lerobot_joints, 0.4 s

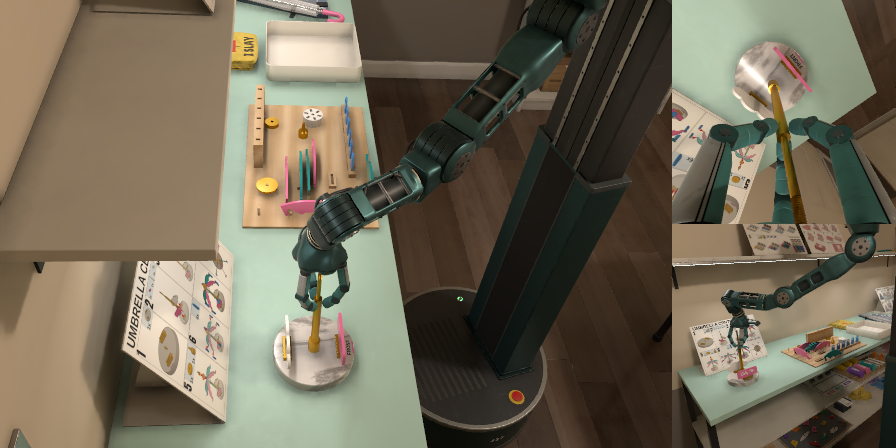R joints -25 54 44 -28 -105 -73, 603 213 195, 4 20 -98, -6 98 20, 16, tips 0 -17 152, 13 8 152, -14 8 151. Torso joints 788. Base. Camera 881 903 1183, -27 -63 -72, -94 32 7
{"j1.pos": -24.8, "j2.pos": 54.4, "j3.pos": 43.7, "j4.pos": -28.3, "j5.pos": -105.0, "j6.pos": -73.3, "grip.pos": 11, "thumb_x.pos": 0.0, "thumb_y.pos": -17.2, "thumb_z.pos": 151.7, "index_x.pos": 13.4, "index_y.pos": 7.8, "index_z.pos": 151.7, "middle_x.pos": -13.8, "middle_y.pos": 8.0, "middle_z.pos": 151.2, "t1.pos": 788.2, "forward.pos": 0.0, "left.pos": 0.0, "turn_left.pos": 0.0}

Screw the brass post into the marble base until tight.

{"j1.pos": -23.6, "j2.pos": 49.5, "j3.pos": 54.0, "j4.pos": -23.9, "j5.pos": -87.8, "j6.pos": -118.3, "grip.pos": 11, "thumb_x.pos": 0.0, "thumb_y.pos": -16.1, "thumb_z.pos": 151.1, "index_x.pos": 13.7, "index_y.pos": 8.1, "index_z.pos": 151.6, "middle_x.pos": -14.0, "middle_y.pos": 8.2, "middle_z.pos": 151.0, "t1.pos": 788.1, "forward.pos": 0.0, "left.pos": 0.0, "turn_left.pos": 0.0}
